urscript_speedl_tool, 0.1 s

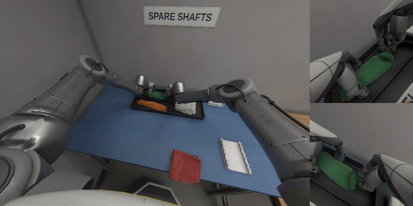R 100 603 672, -28 96 11, 12 -8 99, 0, tips 17 40 135, 26 54 136, 9 54 137, -11 51 131. L -21 612 697, 7 100 0, -43 3 -90, 61, tips 12 -12 134, 25 -90 135, 6 -90 135, -11 -92 132. Base. Head 12 46. Camera 635, 0 72 69, 100 0 0

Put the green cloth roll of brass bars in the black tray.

speedl(in_tool([0.000, -0.007, -0.002, 0.00, 0.00, 0.00]), a=5) # right
rq_move(255) # right
set_thumb([0.000, 0.000, 0.000]) # right
set_index([0.000, 0.000, 0.000]) # right
set_middle([0.000, 0.000, 0.000]) # right
set_ring([0.000, 0.000, 0.000]) # right
speedl(in_tool([0.000, 0.000, 0.000, 0.00, 0.00, 0.00]), a=5) # left
rq_move(108) # left
set_thumb([0.000, 0.000, 0.000]) # left
set_index([0.000, 0.000, 0.000]) # left
set_middle([0.000, 0.000, 0.000]) # left
set_ring([0.000, 0.010, 0.000]) # left
set_base([0.000, 0.000, 0.00])
set_head([0.00, 0.00])
